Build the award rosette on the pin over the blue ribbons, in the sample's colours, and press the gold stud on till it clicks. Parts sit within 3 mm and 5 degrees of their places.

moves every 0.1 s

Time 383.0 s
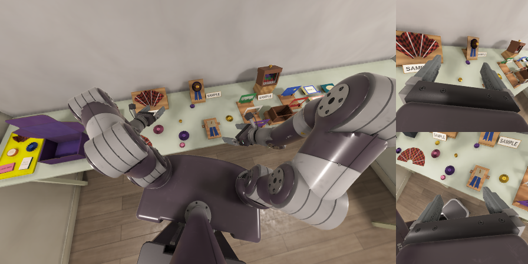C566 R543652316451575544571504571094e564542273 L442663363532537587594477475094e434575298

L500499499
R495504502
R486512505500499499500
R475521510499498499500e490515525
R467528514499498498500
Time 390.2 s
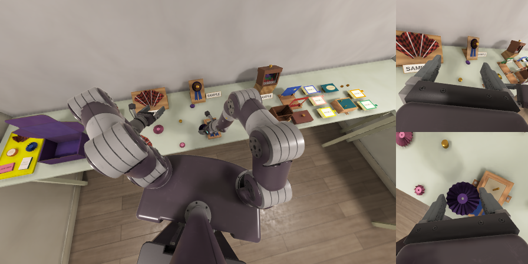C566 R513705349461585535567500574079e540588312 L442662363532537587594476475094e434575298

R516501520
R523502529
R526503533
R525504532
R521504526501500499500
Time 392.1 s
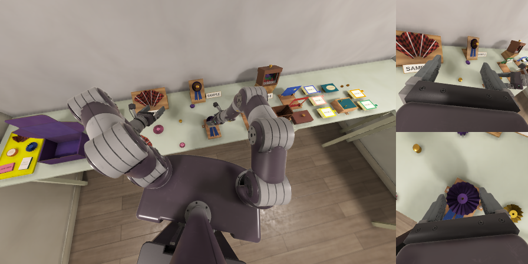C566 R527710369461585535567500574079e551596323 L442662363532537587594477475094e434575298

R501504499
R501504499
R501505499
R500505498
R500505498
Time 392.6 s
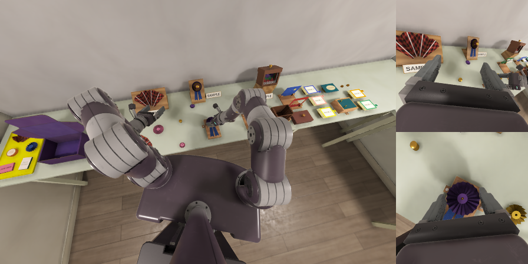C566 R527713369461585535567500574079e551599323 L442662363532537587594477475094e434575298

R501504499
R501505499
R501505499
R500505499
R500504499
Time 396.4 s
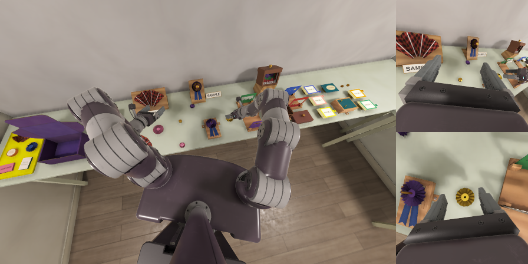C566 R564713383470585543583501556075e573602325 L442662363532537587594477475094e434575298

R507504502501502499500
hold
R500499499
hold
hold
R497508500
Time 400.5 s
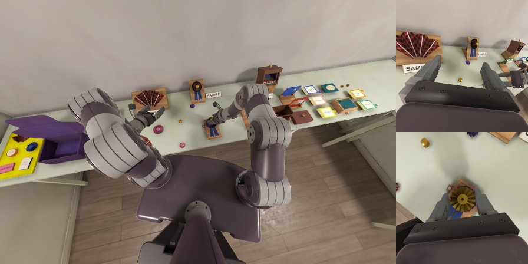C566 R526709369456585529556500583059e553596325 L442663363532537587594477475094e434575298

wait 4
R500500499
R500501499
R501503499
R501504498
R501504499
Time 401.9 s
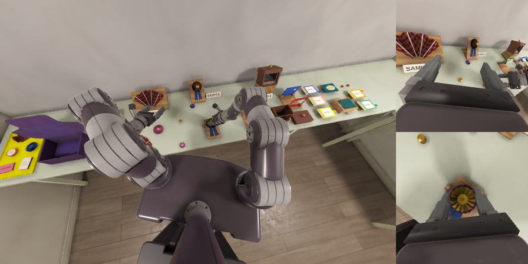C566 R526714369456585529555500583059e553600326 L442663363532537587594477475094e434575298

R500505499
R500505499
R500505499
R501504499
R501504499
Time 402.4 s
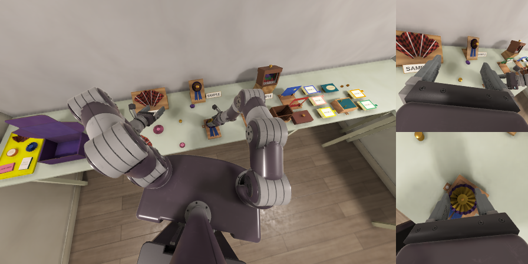C566 R526717369456585529555500583059e553603326 L442663363532537587594477475094e434575298

R501503499
hold
hold
R500500499500500500515
hold
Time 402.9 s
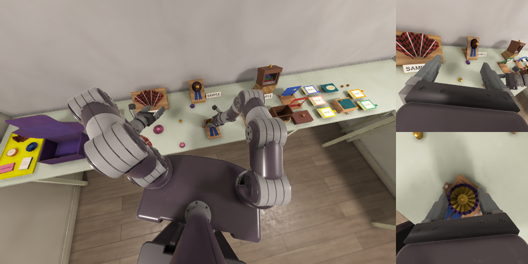C566 R526718369456585529556500583074e553604326 L442663363532537587594477475094e434575298

hold
hold
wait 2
R498487496
R493475492500499500500
R480471484500495500500
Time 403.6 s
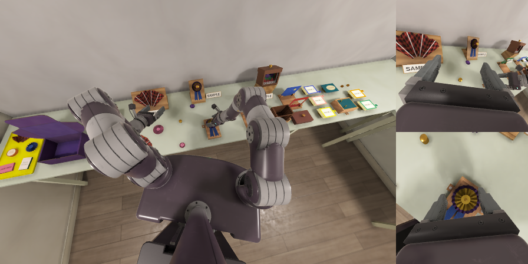C566 R525713367456585529555500583074e552599325 L442663363532537587594477475094e434575298

R468475474499491499500
R460484467499489499500
R455492464499488500483
R454498462499487500500
R454501463500487500500
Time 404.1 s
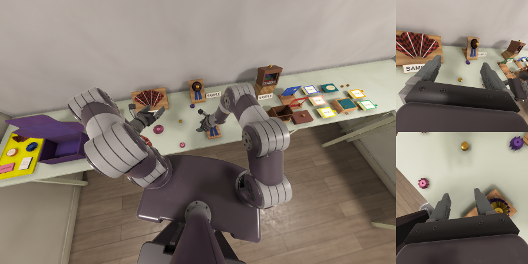C566 R503706350453586519537500593057e538590320 L442663363532537587594476475094e434575298

R455503462500487500500
R455503462500487501500
R456505464499487501500
R458508466500488501500
R466511471500489501500
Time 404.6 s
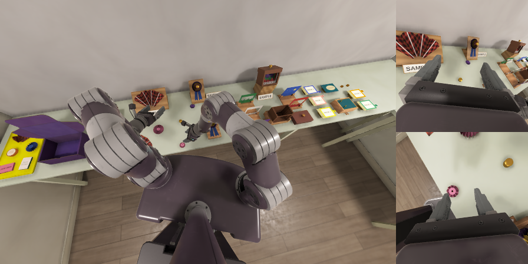C566 R480710332450586508516500599057e521592312 L442663363532537587594477475094e434575298

R473511476500491501500
R481510483500494501500
R489508489500496501500
R495504494
R499501498
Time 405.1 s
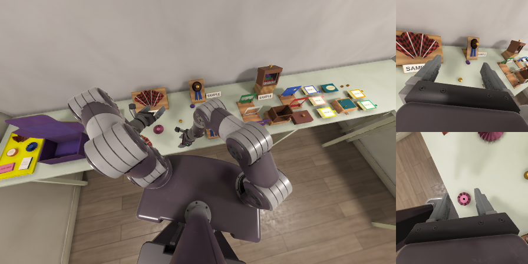C566 R473714326449586504507500600057e514598309 L442663363532537587594477475094e435575298

hold
hold
hold
R501509499
R501518499
R501523498
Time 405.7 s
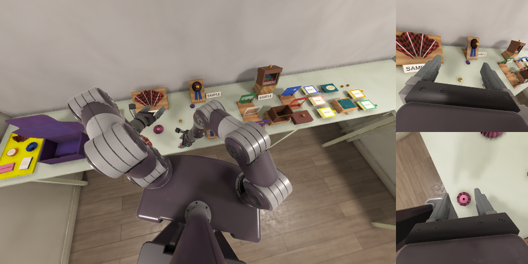C566 R473718327449586504507500600057e514602309 L442663363532537587594477475094e434575298

R501521499
R501517499
R501512499
R501506499
hold
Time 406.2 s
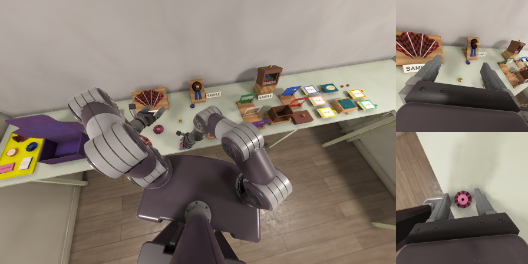C566 R473726326449586504507500600057e514610310 L442663363532537587594477475094e435575298

hold
hold
R501499499500500500478
hold
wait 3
R500499499500500500493
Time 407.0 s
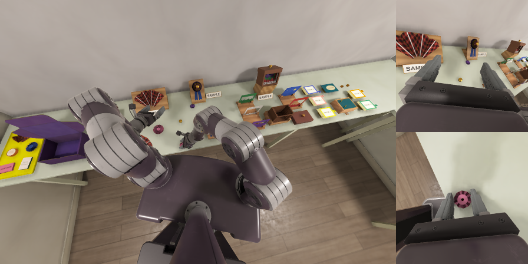C566 R473726326449586504507500600040e514610310 L442663363532537587594477475094e435575298

hold
R501499499500500500504
hold
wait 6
R502488500500501500500
R505475503500503500500
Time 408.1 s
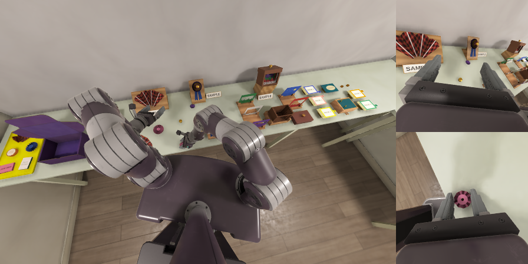C566 R474723327449586504508500600041e514608309 L442663363532537587594476475094e435575298

R512465509500507500500
R522463516500510499500
R531467523499513499500
R537475528499513499500
R541483532500513499500
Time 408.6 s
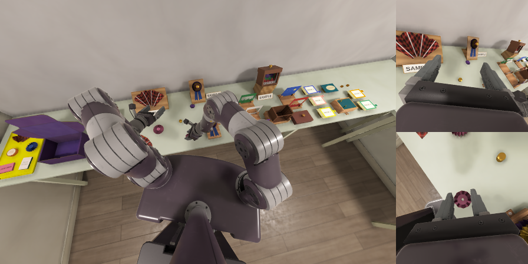C566 R487707338451586513528501596041e523592312 L442663363532537587594476475094e434575298

R543488533500514499500
R544491534500514499500
R545492533501514499500
R545492534501514500500
R545493534501514500500
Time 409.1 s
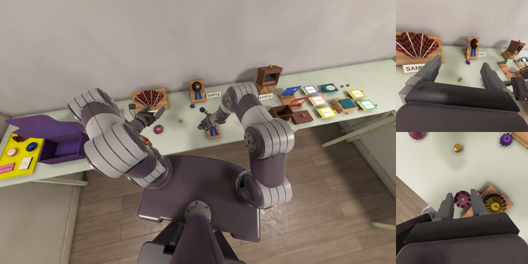C566 R509703355456586525550501586041e539588318 L442663363532537587594476475094e434575298

R543497532501513500500
R540501530501512500500
R532508524501510500500
R524513517501507500500
R514514510
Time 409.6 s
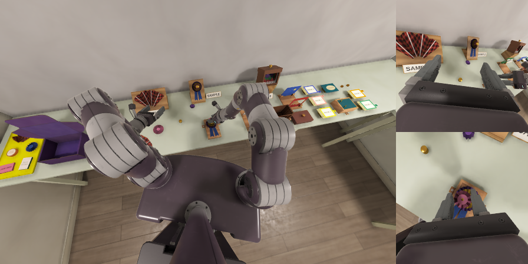C566 R525707368460586533564500576041e550592322 L442663363532537587594477475094e434575298

R507512504
R502507500
hold
R500500499
hold
hold
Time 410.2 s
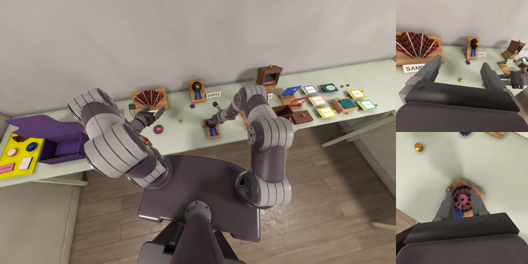C566 R526709369461586533565500576041e551596323 L442663363532537587594477475094e434575298

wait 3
R501500499
R501501499
R501503499
R500504499
R500504499
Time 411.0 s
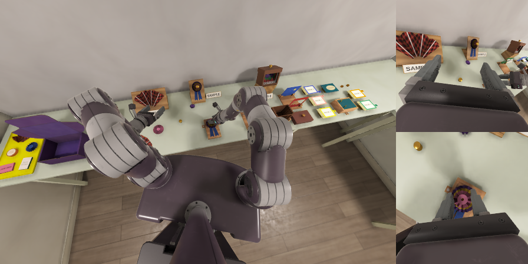C566 R526711369461586533564500576041e551597324 L442663363532537587594477475094e434575298

R500504499
R501504499
R501505499
R501505499
R501504499
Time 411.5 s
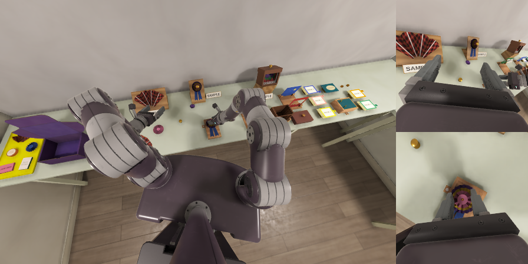C566 R526714369461586533564500576041e551600324 L442663363532537587594477475094e434575298

R500504499
R500503499
hold
hold
R501500499500500500516
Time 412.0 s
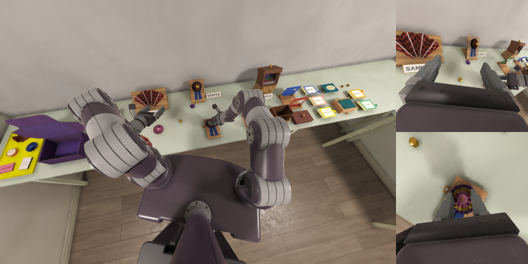C566 R526715369461586533565500576041e551601324 L442663363532537587594477475094e434575298

hold
hold
hold
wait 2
R495487500
R486477501
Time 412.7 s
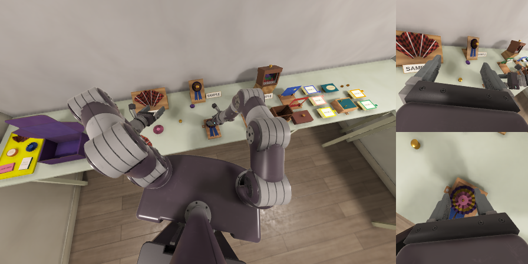C566 R525712369461586533565500576057e550600324 L442663363532537587594477475094e434575298

R470475503500497500500
R455481505500494501500
R445489506500491501500
R442496506500491501484
R442500506501491501500
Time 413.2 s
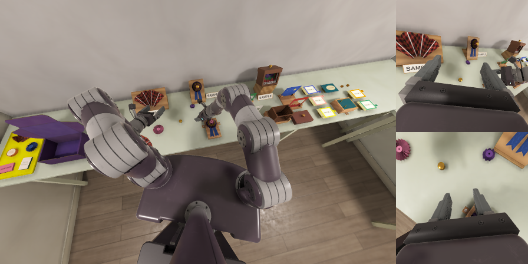C566 R500706373457586528555500584040e536595324 L442663363532537587594477475094e434575298

R443502507501491501500
R444505507501491501500
R447507506501492501500
R454509505501493502500
R463511504501494502500
